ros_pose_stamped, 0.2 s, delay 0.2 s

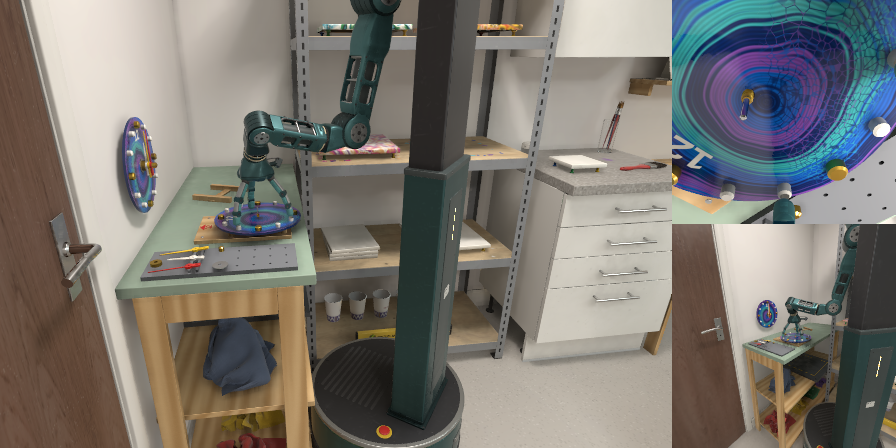R 289 263 921, -5 3 -100, -83 56 6, 148, tips 0 -84 153, 72 42 153, -73 42 152. Base. Camera -448 1109 1330, 47 -80 -38, -86 -50 0
pose: {position: {x: 0.2886, y: 0.2631, z: 0.9209}, orientation: {x: 0.471, y: -0.882, z: -0.026, w: 0.017}}
gripper: {position: 0.1478}
thumb: {thumb_x: 0.0000, thumb_y: -0.0843, thumb_z: 0.1527}
index: {index_x: 0.0721, index_y: 0.0417, index_z: 0.1529}
middle: {middle_x: -0.0730, middle_y: 0.0421, middle_z: 0.1523}
base: {forward: 0.0000, left: 0.0000, turn_left: 0.000}

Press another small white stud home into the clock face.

pose: {position: {x: 0.2969, y: 0.2635, z: 0.8987}, orientation: {x: 0.472, y: -0.879, z: -0.044, w: -0.044}}
gripper: {position: 0.1443}
thumb: {thumb_x: 0.0000, thumb_y: -0.0834, thumb_z: 0.1528}
index: {index_x: 0.0720, index_y: 0.0418, index_z: 0.1529}
middle: {middle_x: -0.0728, middle_y: 0.0417, middle_z: 0.1524}
base: {forward: 0.0001, left: 0.0000, turn_left: 0.000}
